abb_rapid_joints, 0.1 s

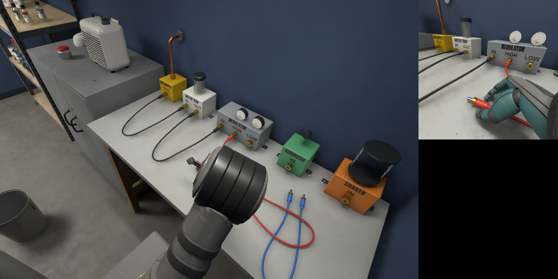R joints 9 31 33 126 -27 -21 51, 448 262 11, -6 65 -76, 100 10 0, 13, tips 14 21 105, 13 57 105, 5 37 63. Torso joints 465. Base. Camera 61 -100 651, 55 47 -69, 67 -74 3
MoveAbsJ [9.4,30.9,33.3,126.2,-27.3,-21.1,51.3], vmax, fine, tool0;
g_MoveTo 12.9;
Set_thumb [13.9,21.4,104.7];
Set_index [12.9,57.3,105.3];
Set_middle [5.1,36.6,62.5];
Set_torso [464.6];
Set_base [0.0,0.0,0.0];

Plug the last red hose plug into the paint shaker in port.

MoveAbsJ [8.6,31.3,32.8,126.1,-26.8,-21.3,50.8], vmax, fine, tool0;
g_MoveTo 0.0;
Set_thumb [12.9,26.6,104.7];
Set_index [13.0,52.7,105.3];
Set_middle [5.0,36.5,61.9];
Set_base [0.0,0.1,0.0];
